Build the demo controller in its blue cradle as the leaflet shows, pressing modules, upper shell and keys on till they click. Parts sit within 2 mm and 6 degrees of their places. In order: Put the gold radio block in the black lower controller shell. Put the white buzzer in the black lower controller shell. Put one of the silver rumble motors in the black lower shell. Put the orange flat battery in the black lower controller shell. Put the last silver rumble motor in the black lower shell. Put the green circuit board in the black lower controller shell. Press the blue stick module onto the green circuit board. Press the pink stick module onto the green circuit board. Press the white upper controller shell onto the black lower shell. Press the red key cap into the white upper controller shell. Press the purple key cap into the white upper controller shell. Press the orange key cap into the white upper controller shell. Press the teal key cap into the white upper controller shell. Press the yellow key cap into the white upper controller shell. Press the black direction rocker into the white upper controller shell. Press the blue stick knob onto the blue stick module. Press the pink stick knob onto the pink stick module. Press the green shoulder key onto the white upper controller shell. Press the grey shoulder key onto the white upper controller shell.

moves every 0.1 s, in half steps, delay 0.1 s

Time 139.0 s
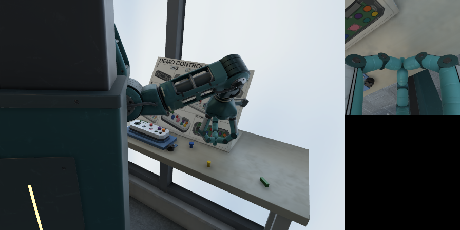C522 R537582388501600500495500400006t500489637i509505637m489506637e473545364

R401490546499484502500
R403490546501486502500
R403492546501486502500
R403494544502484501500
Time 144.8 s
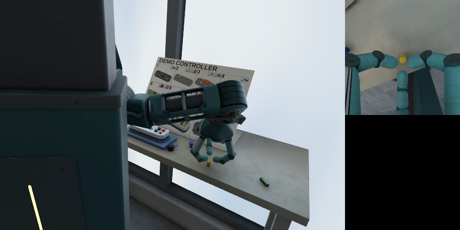C522 R534593376500599511496511401019t500482636i515509637m485509636e469546360

R500510500
hold
hold
hold
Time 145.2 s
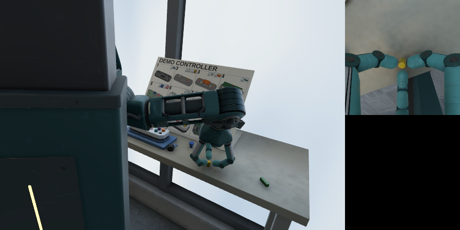C522 R534595376500599511496511401019t500482636i515509637m485509636e468546360

Rt500505500i495497500m504498500
hold
Rt500505500m504498500
Rt500504500i495497499m504498500
Rt500504500i495497499m504498500
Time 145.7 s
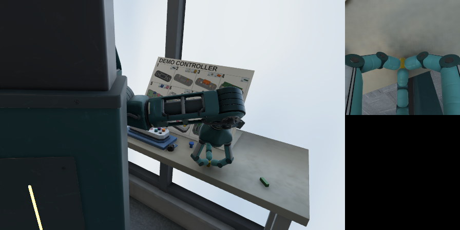C522 R534595376500599511496511401009t500488636i511506637m488507636e468546360

Rt500504500i496497500m504498500
Rt500501499i498499498m502499498
Rt500503496i495497495m505497495
hold
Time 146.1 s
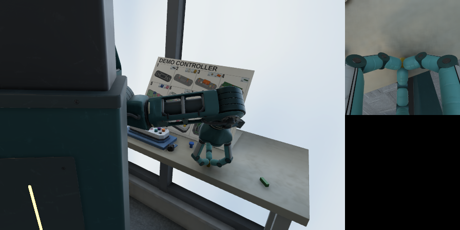C522 R534595376500599511496511401006t500489637i509505637m489506637e468546360

hold
hold
R499484502t500503498
R494466505
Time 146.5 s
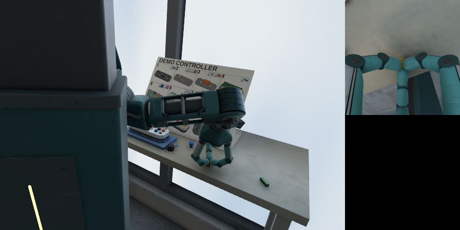C522 R534595376500599511496511401006t500489636i509505637m489506637e468546360

R475452520500496500500
R451450538500494500500
R432460553500494500500
R421472562500494500500
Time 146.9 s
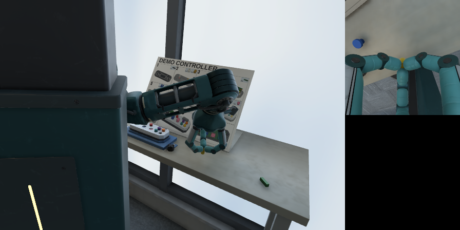C522 R528586381500599510499510401006t500489636i509505637m489506637e465547361

R415478567500492500500
R415480567502492501500
R416482565502492501500
R417484561501492502500
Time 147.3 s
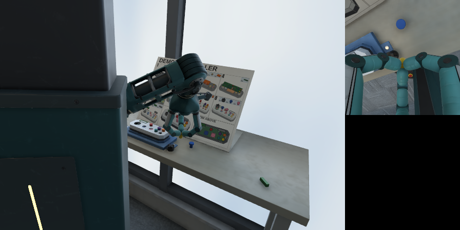C522 R510581395500599510504510401006t500489636i509505637m489506637e451548362

R427492556501494502500
R440504547502494501500
R462516528
R484520512
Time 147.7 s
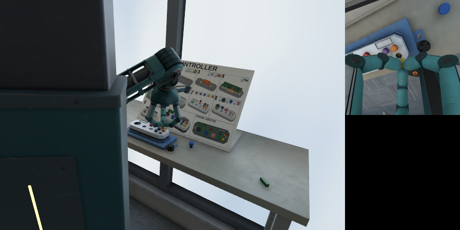C522 R496580405499599510509510401006t500489636i509505637m489506637e442548359

R497516503
hold
hold
hold
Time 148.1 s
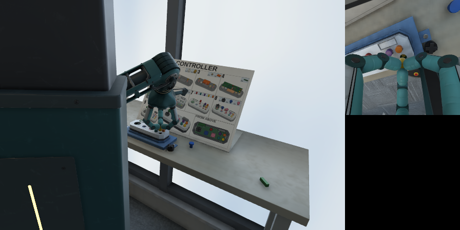C522 R495583406499599511509511401006t500489636i509505637m489506637e439547358

R502506501
R502510501
R500512500
R500512500
R500510500
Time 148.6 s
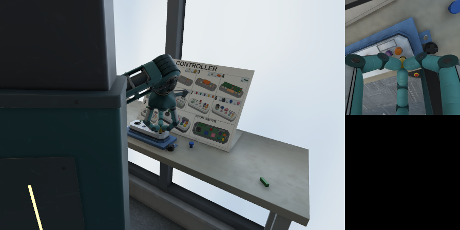C522 R495585406499599511509511401006t500489636i509505637m489506637e439547358

R500506500
hold
hold
hold
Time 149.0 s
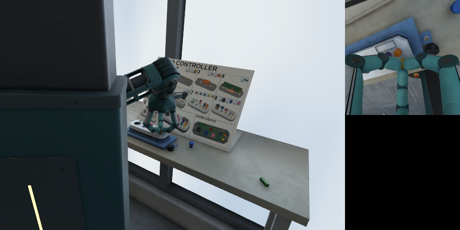C522 R495586406499599511509511401006t500489636i509505637m489506637e439547357

R500504500t500505497i491495493m509495493
R500508500t500508495i488493490m512493490
R501510498
R501508498
R500508500
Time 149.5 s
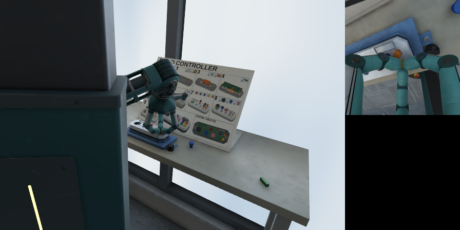C522 R495587406499599511509511401006t500489636i509505637m489506637e438547357

R498510499
R498510499
R498512499
hold
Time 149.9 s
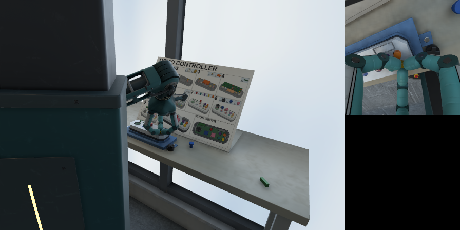C522 R495588406499599511509511401006t500489636i509505636m489506636e438547357

hold
R498502499t500506496i490495493m509494493
R500496500t500502499i496498498m503498498
R500494500t500499500i501500500m499500500
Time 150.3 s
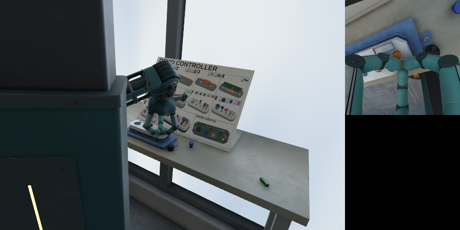C522 R495588406499599511509511401006t500489636i509505636m489506636e438547357

R500490500t500498500i501501500m499501500
R500480500t500497500i502501500m498501500
R503470497498506501500t500496500i505503500m496502500
R518472482493524502500t500491500i509505500m492505500
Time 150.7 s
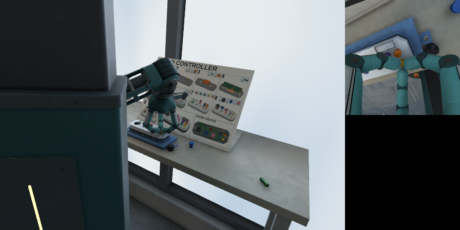C522 R495586406499599511509511401009t500487636i510506637m488507636e439547358

R535484467489542503500t500490500i510506500m491505500
R542508456487550502500
R540528458487546500500
R525540472490532499500
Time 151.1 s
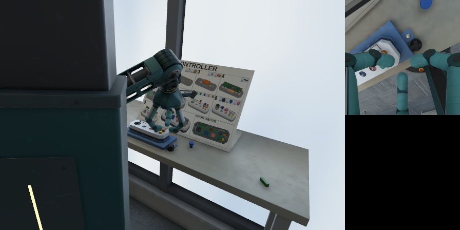C522 R501583400499600505484504401030t500477636i520511636m480512636e440548359

R512538489494516498500
R502524499
hold
hold
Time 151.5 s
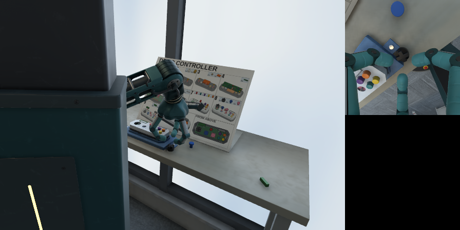C522 R505590396500600500469500405033t500475636i521512637m479512636e439547358

hold
R500516500500508500500
R502530501500514500500
R500530500500512500500
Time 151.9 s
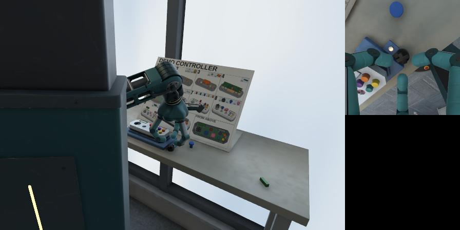C522 R505593396500600500465500406033t500475636i521512637m478512636e438547358

R500520500
hold
R500504500
hold
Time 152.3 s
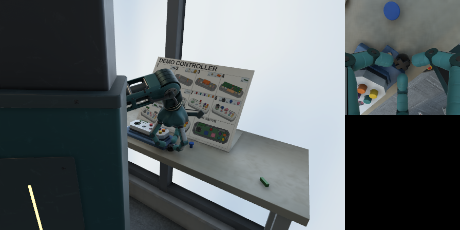C522 R505595396500600500463500407033t500475636i521512637m478512636e437547358

hold
Rt500503500i497499500m502499500
Rt500506500i496497500m504498500
Rm504498500
Rt500504500i495497500m504498500
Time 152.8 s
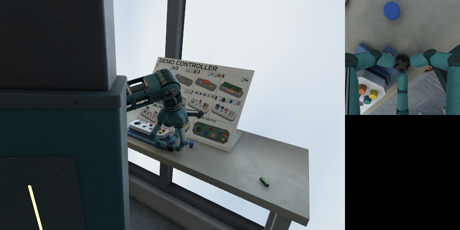C522 R505596396500600500463500407026t500480636i519511637m481511636e437547358

Rt500503500i495497500m504498500
Rt500503500m504498500
Rt500499500i499500500m504498500
Rt500500499i497498498m502499498
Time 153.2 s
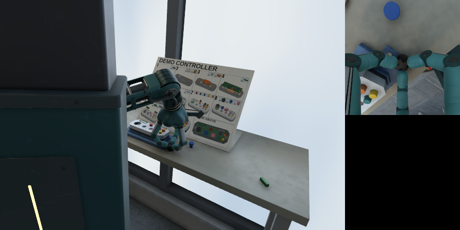C522 R505595396500600500463500407019t500482637i515509637m484509637e437547358

Rt500502497i495497496m504497496
Rt500502498
Rt500503498
Ri495497497m505497497
hold
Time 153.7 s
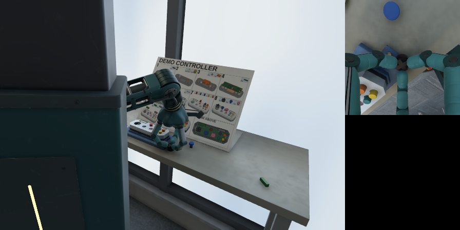C522 R505595396500600500463500407019t500482636i515509636m484509636e437547358

hold
R499486502
R497468503
R489446509500494500500
R473434519500490500500
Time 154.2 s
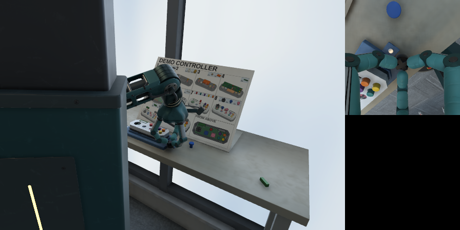C522 R504591397500600500463500407019t500482636i515509636m484509636e437547358

R453442538500484500500
R436460554500480500500
R425480561499478502500
R422492565501480502500
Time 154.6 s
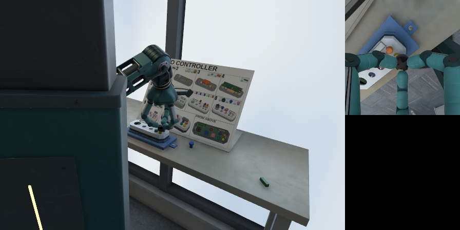C522 R494581405501600500474500403019t500482636i515509636m484509636e438547355

R422500565501480502500
R425502563502480501500
R435504556502480501500
R447506545502484501500
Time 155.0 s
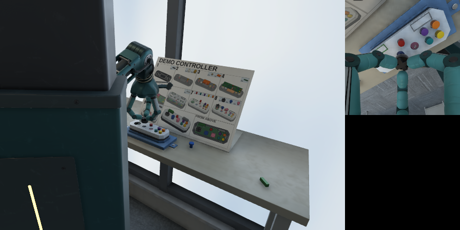C522 R477581419501600500491500400019t500482636i515509636m484509636e442547350

R469512528501490502500
R485516514499494502500
R496512505
hold
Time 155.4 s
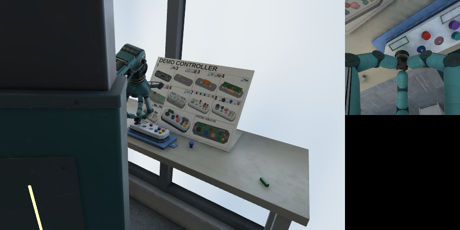C522 R472583423500600499496499400019t500482636i515509636m484509636e443547350

R501502498502500501500
hold
R500500500
hold
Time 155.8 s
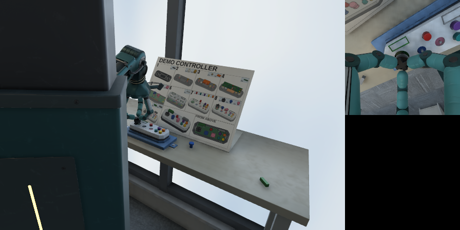C522 R472583423500600500496500400019t500482636i515509636m484509636e443547350

hold
hold
R499498502
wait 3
R500502500500502500500
R501504498500504500500
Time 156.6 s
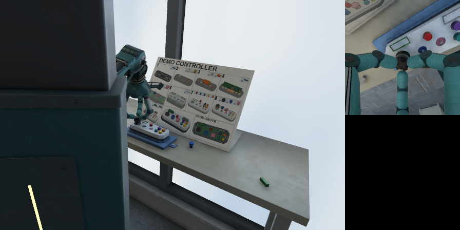C522 R472583423500600500496500400019t500482636i515509636m484509636e443547350

R501506498
R502508501
R502510501
R500510500
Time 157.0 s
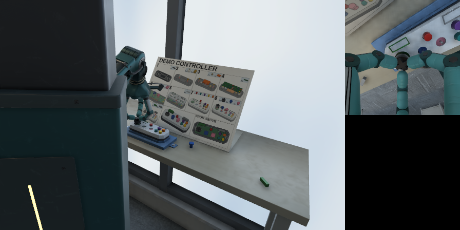C522 R472584423500600500494500400019t500482636i515509636m484509636e443547350

R500508500
R500506500
hold
hold
